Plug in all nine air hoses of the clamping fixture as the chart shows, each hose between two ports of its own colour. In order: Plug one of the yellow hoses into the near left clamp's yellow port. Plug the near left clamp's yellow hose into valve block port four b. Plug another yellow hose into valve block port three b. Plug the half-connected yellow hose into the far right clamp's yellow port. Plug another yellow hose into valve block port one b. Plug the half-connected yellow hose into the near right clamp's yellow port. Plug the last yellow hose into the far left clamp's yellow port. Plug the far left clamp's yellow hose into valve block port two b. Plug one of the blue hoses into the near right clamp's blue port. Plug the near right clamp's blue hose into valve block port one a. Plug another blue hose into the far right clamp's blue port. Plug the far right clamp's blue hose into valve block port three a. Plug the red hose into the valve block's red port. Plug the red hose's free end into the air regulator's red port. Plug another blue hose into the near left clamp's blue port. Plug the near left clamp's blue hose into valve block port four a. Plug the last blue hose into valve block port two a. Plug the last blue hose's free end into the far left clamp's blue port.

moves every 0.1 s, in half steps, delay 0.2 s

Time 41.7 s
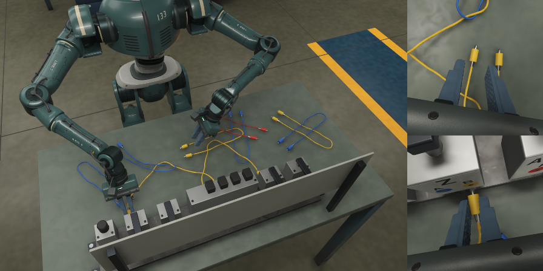C552 R441756361518587454407501464013e372682423 L494748433453586483465500594028e563691503

R509500478
R510500473
R511500471 L501502497
R510500473
hold
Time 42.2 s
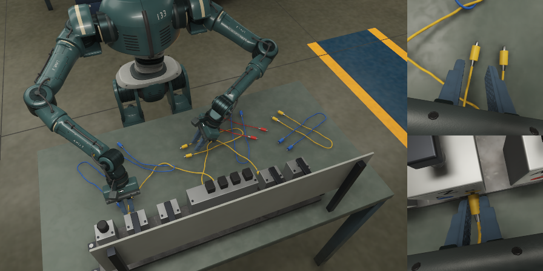C552 R442756358518588455407500464013e375682423 L494752433453586482465500594028e563693503

hold
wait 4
R508498480
R503498490e497492499
R501498502
R499498504
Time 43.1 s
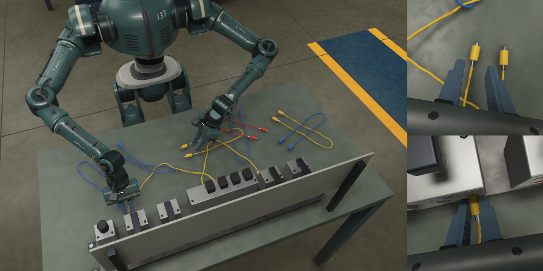C552 R442756358517588456407500464013e375682423 L494752433453586482465500594028e563693503

hold
hold
hold
hold
R499498504500500500515 L489520500500502500500
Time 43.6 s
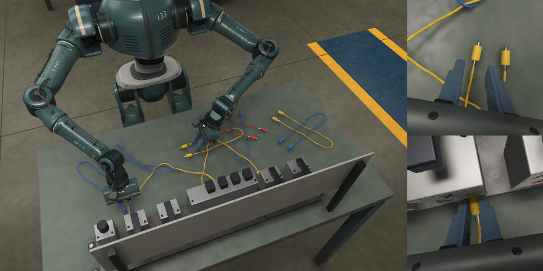C552 R442756358518587454407500464013e374681423 L494753433453586482465500594028e563693503

L480540496498504501500
L473550495
R498496501 L477544493
R494474513 L481534494e486512484
R488448532 L488524496
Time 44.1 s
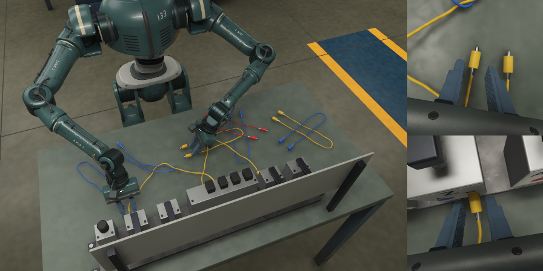C552 R442755359518587454407500464028e373681423 L489761432452586482466500594028e559697500

R476428559 L492512496500500500500
R465420582 L497506499500500500472
R458428599e419462530
R457444606e425468533 L500500500
R460464597e439476532
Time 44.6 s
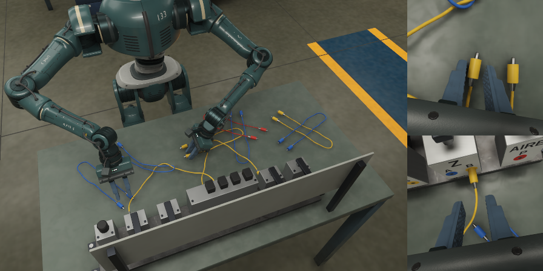C552 R435738375519586453407501464028e357673427 L487765431452586483466500594014e558698499

R468482577e454490527
R483492542e476494515
Re491502505 L500500500
L502476499500494500500
L508450493500484500500
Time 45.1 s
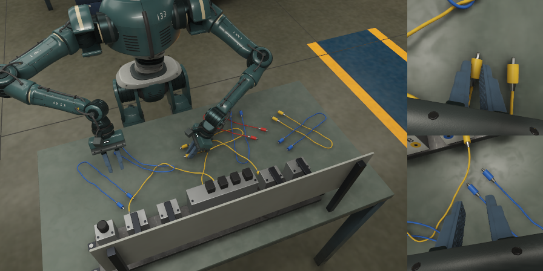C552 R429733391518587453407501464028e347670433 L487765431452586482466500594013e558699499

L523430486500464500500
L538426480500446500500
R500500500 L552436473500434500500
L562454470500432500500
L570470463500430500500e514482516
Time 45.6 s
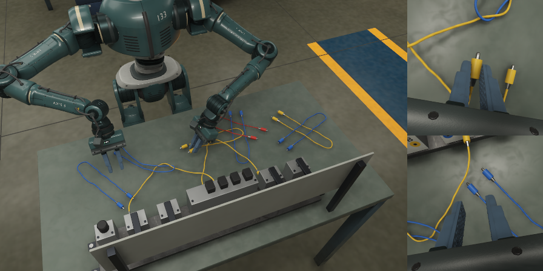C552 R429733391518587454407501464028e347670433 L494749427461586467436500577013e563692503

L573482462500430500500
L574496464500432500500
L574504464500432500500
L576512463500430500500
L573518460500432500500
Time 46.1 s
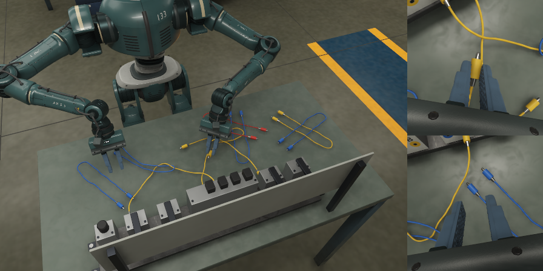C552 R429733391518587454407501464028e347670433 L513746417487586451403500525013e564691504

L570526457500432500500
L567534455500436500500e472516463
L555536457499452498500
L538530463499470498500
L518520479500486500500
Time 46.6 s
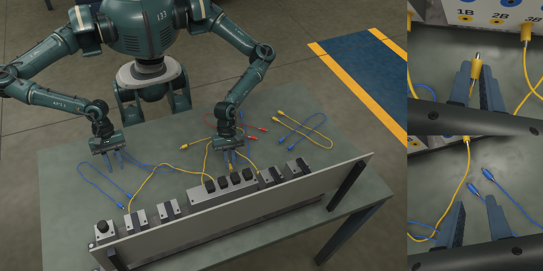C552 R429733391518587454407501464028e347670433 L530753406515587453405500470013e558695497

L506508492
hold
L498500501500500500500
hold
hold
hold
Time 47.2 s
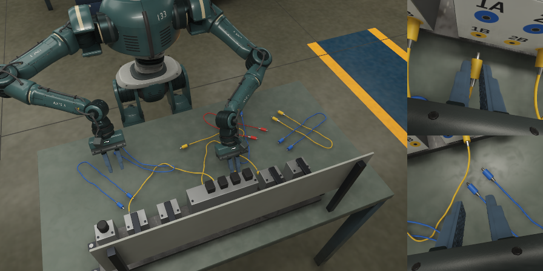C552 R429733391518587454407501464028e347670433 L533755403518587454407500464013e556697495

hold
hold
R499500498
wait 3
L509500490
R501500502 L519500481
L517500477
L510500482
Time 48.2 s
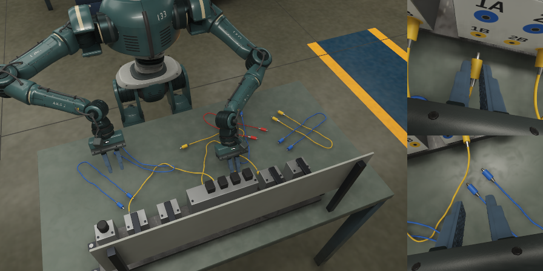C552 R429733391518587454407501464028e347670433 L534755402518587454407500464013e555696494

L505500483
L505498485
L507498483
L509498478
L510500475
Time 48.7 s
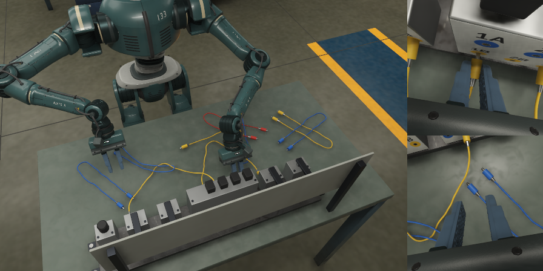C552 R429733391518587454407501464028e347670433 L536756398518587454407500464013e553696491

L512500473
L512500475
L510498480
hold
hold
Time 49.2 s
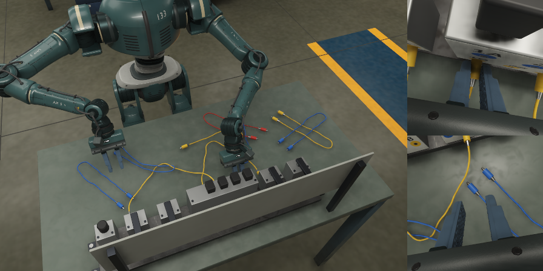C552 R429733392518587453407501464028e347670433 L537756396517588456407500464013e552696490

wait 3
L508498480
L504498492
L499498503
L498498505
hold
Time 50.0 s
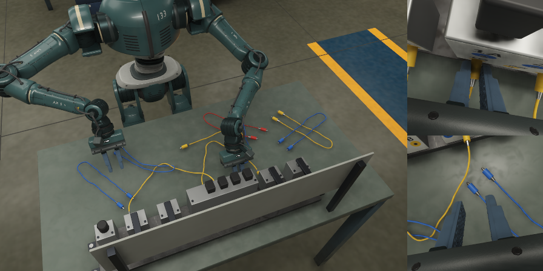C552 R429733391518587454407501464028e347670433 L537756396517588455407500464013e553696491

hold
hold
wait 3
R499498503
hold
hold
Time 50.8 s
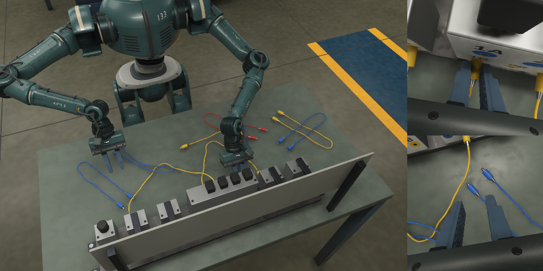C552 R429733391518587454407501464028e347670433 L537756396518587453407500464013e553697491

hold
R519500519500510500500 L498498505500500500515
R543504538500522500500
R567506559501536502500 L499498504
R579510568501546502500 L501498504
R585510572498552501500 L500480513502506499500
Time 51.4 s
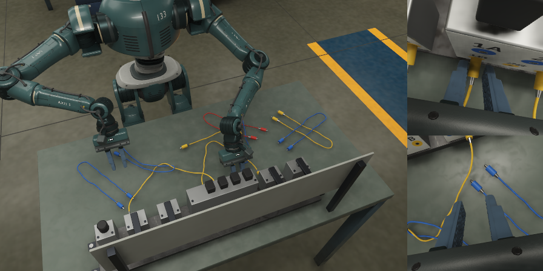C552 R435734396513587452403501474028e357671427 L536755397518587453407500464028e553697491

R583512573498556501500e652528468 L500458525500514500500e532472525
R581512575500560500500e655530484 L508442546500534500500e552464552
R580514576500562500500e654522499 L517444562502554499500e561462576
R580516578500562500500e655500514 L528452569503566501500
R580516576500560500500e649480526 L531462570501568502500
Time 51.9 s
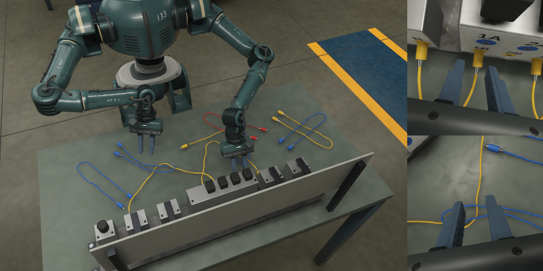C552 R456737415489587452403500523028e395678420 L537747404510587451402500480028e563690501

R581520575500558500500e641484540 L535470568501570502500
R582526577500558500500e633494553 L536476568500570500500
R582534577500554500500e615522563 L536482566500570500500
R581540575500550500500e604538572 L538486567503570501500
R563548559499536498500 L538490567503570501500
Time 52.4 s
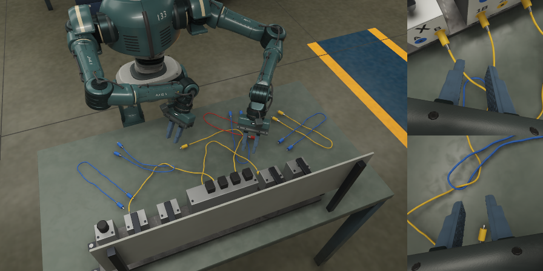C552 R477742434465587464428499569028e431677431 L546738421481587454408501540028e572683521

R540548537499522498500 L540490566501570502500
R518532515 L540490566500570500500
R506514504 L541494568502570499500
L543496568502572499500
L545498569501572502500
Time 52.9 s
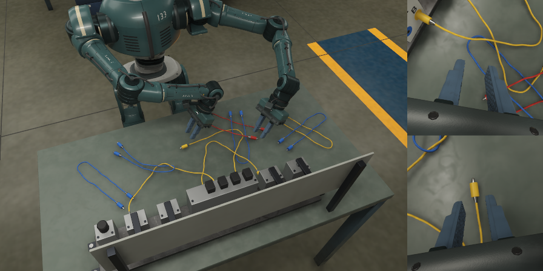C552 R489752445457586473446500584028e442685442 L556735438457587474448500586028e574682527

L548498570501570502500
L550498571502570499500
L555498572502570499500
L558500575502568499500e500488489
L561502576502566499500
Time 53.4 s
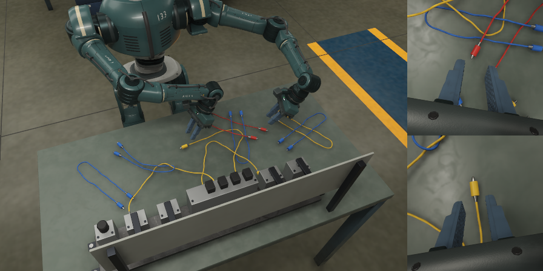C552 R489752445458587473446500584028e442685441 L569734456450586504509501600028e573681525

L563502578502564499500
L557504567500550500500
L548504553500532500500
L528502531
L510502511502504499500
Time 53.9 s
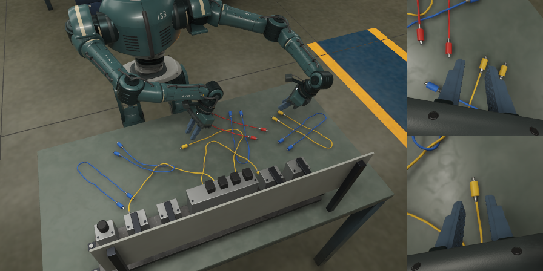C552 R489752445458587473446500584028e442685441 L584735474458586528557501582028e574679526

hold
hold
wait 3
R501500497
hold
hold
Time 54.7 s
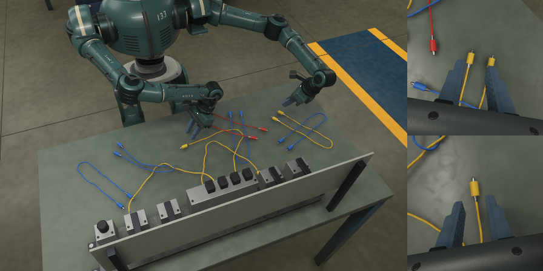C552 R489752445458587473446500584028e442685442 L587735477460586530560500580028e574679526

hold
R492526494498504501500
R483550487
R476558485499504503500
R478546486
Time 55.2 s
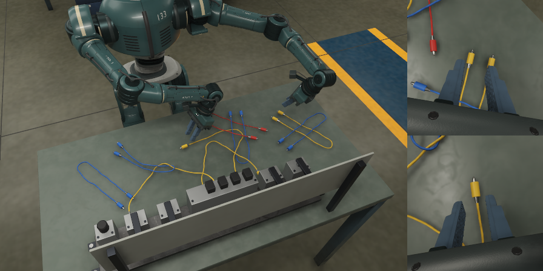C552 R488757444457586473447500585028e441688442 L587735477460586530560500580028e574679526

R483534489500500500500
R488524491
R492514496
R496506499500500500472
hold
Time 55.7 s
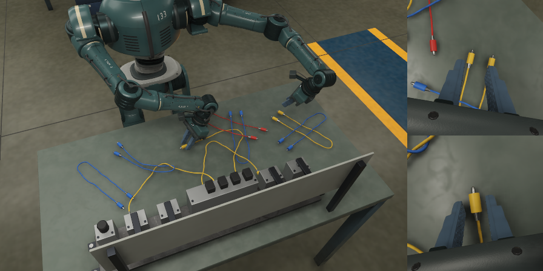C552 R484766441457586473448500585028e439692441 L587735477460586530560500580028e574679526

R500500500
hold
hold
hold
R499496498
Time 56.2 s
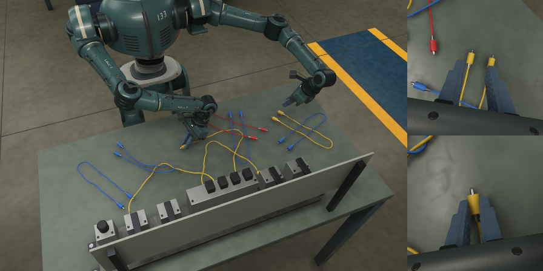C552 R484766441457586473448500585012e439692441 L587735477460586530560500580028e574679526

R498474494500496500500
R495448487500488500500e487460475
R487428464500470500500
R476424438500454500500
R469436418502446499500
R466456408503442501500
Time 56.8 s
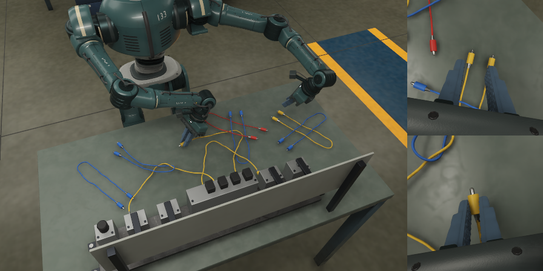C552 R482755436461586467436500576012e433682433 L587735477459586530560500580028e574679526

R466474404500440500500e423450457
R468486403500438500500
R468496403500438500500
R470504402500438500500
R472510402500438500500e415480481
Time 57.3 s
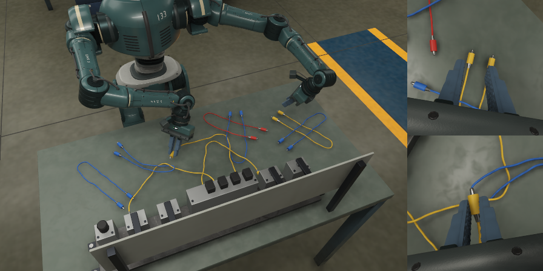C552 R474746415481586453408500538012e416671424 L587735477459586530560500580028e574679526

R476516402502440499500
R480526399502442499500
R483532402500446500500
R492536416500458500500e472518499
R502532438500474500500e498516501 Le500496500
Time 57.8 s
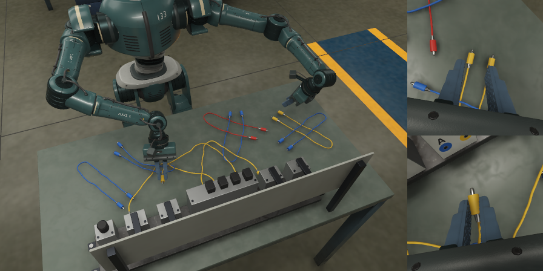C552 R467749389507587451401500485012e395668420 L587735477459586530560500580028e574679526

R507520466500488500500e509512501 L500500500
R504506488
hold
hold
R500500489 L500518500
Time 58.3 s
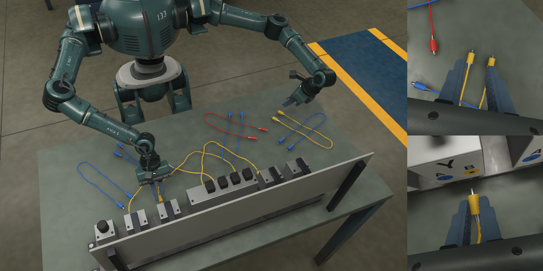C552 R466755375518587454407500464012e393672420 L587735477459586530560500580028e574679526

R501502478500498500500 L500538500499502498500
R502502476 L500560500499504498500
R506502481 L500570500
R507500485 L501564502500502500500
R508500487 L500548500
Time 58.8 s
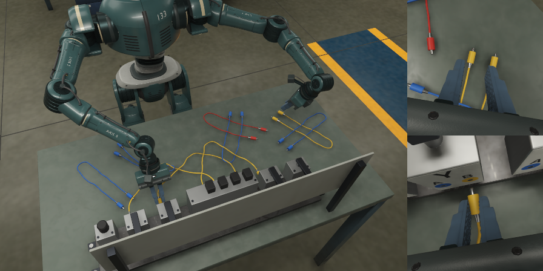C552 R466756371518587454407500463012e394673420 L587744477461587531561500579028e573683524

R507498483 L500526500
R507498478
R510498475 L502502499
R511498471
hold
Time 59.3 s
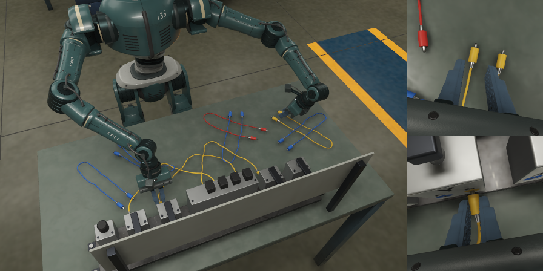C552 R467756369517588455407500463012e397674420 L586752477461587531562500579028e572686523

R508498480
hold
hold
hold
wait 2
R506498481
